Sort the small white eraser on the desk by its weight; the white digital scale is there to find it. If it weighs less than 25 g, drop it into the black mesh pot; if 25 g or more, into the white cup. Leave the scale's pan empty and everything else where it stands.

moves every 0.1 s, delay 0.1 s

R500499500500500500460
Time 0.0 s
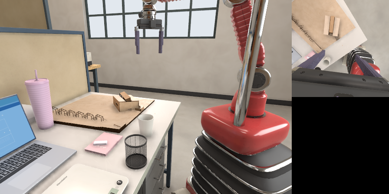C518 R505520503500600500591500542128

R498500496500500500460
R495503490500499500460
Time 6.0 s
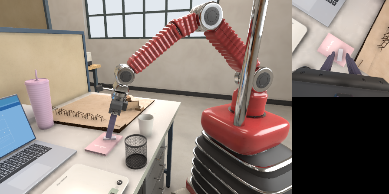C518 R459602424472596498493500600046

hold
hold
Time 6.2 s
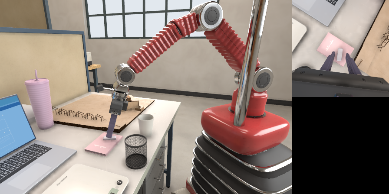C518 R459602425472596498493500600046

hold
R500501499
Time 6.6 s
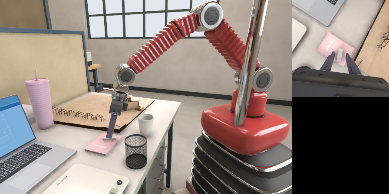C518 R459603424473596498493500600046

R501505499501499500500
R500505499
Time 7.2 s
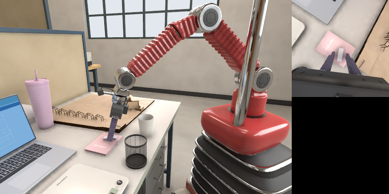C518 R459606424473596499492499600046

R500499500500500500460
R500499500500500500460
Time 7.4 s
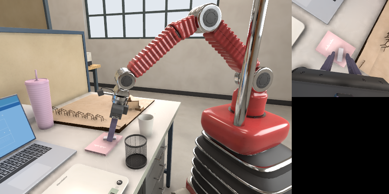C518 R459606424473596499492499600046

R500499500500500500460
hold
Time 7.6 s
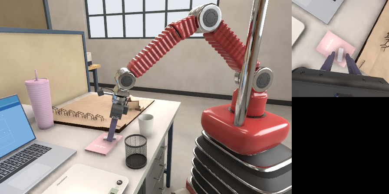C518 R459606424473596499492499600046

hold
hold
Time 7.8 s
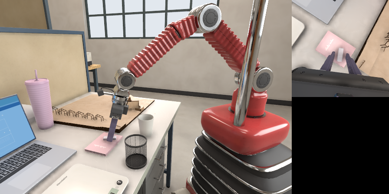C518 R459606424473596499492499600046

hold
hold
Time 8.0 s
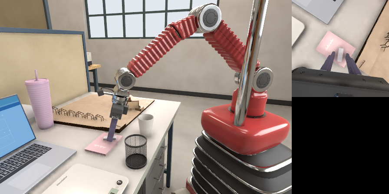C518 R459606424473596499492499600041

R500499500500500500464
hold
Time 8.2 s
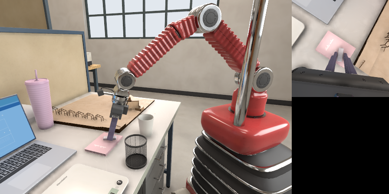C518 R459606424473596499492499600023

hold
hold
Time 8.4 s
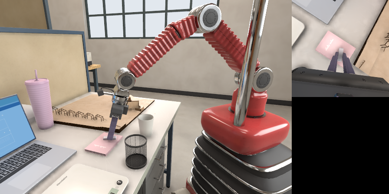C518 R459606424473596499492499600019

hold
hold
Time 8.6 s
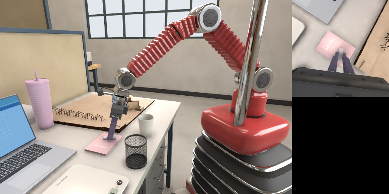C518 R459606424473596499492499600019

hold
hold
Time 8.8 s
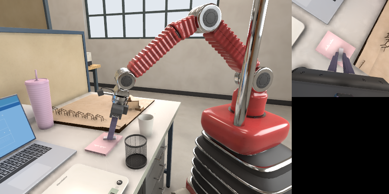C518 R459606424473596498492499600019

R500492498
R500485493
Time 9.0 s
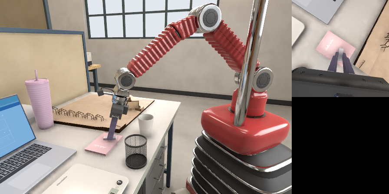C518 R459606424473596499492499600019

R499476482500497500500
R498474473500493500500
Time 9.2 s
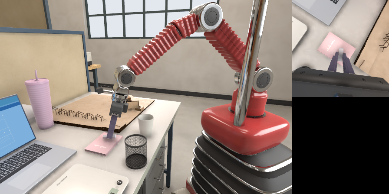C518 R459603422473596498492499600019

R498477468500488500500
R498483467499484500500
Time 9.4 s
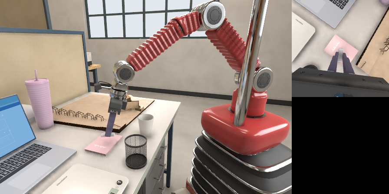C518 R459597416473596497485499599019

R498488468499481500500
R497491467499481500500
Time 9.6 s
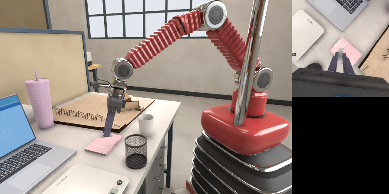C518 R458594409473596493473500596019

R498493467500481500500
R498494467500481500500
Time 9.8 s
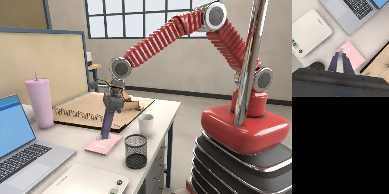C518 R458593402475596489460500592019

R498495467500481500500
R497497467499481500500
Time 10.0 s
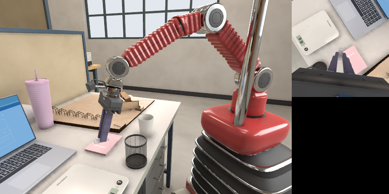C518 R458592395477596486448499585019

R497498466499481500500
R498500466499481500500
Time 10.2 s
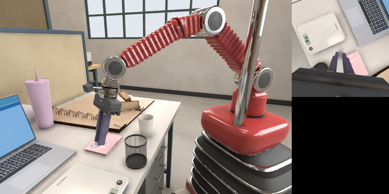C518 R457591388479596483437500577019

R498501467500481500500
R498502467500481500500
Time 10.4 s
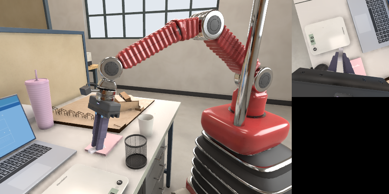C518 R457592381482596480426500568019

R498504467499481500500
R497506467499482500500
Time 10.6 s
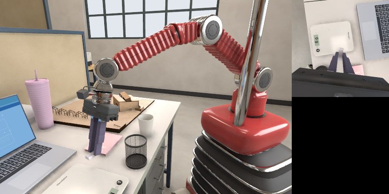C518 R456592374485596478418500557019

R497509466499483500500
R498512464500485501500
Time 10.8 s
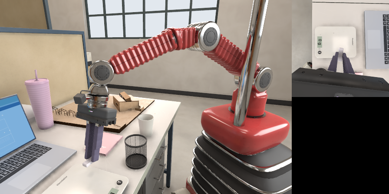C518 R456594368488596476411501546019

R497517469500491501500
R498519475
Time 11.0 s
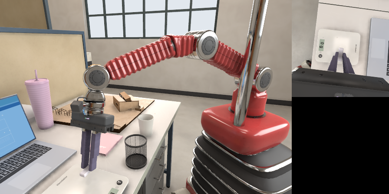C518 R455597360490596475407500536019

R499518485499499500500
R499513493
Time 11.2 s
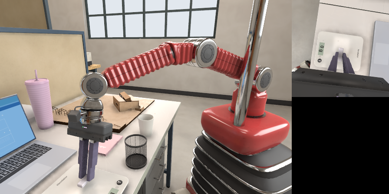C518 R455601356491596475406500535019

R499507498
R500503499500500500521
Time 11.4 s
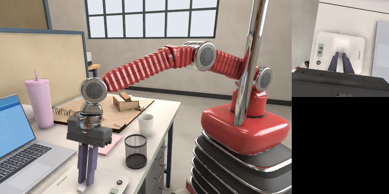C518 R455604355491596474406500535019

hold
hold
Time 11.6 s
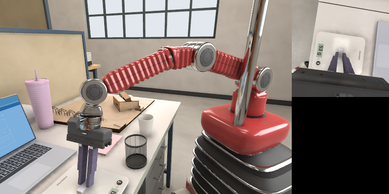C518 R455605355491596474406500535019

hold
hold
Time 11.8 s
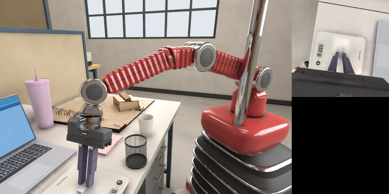C518 R455605355491596474406500535019

hold
hold
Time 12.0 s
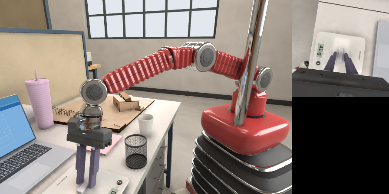C518 R455605354491596474406500535033

hold
hold
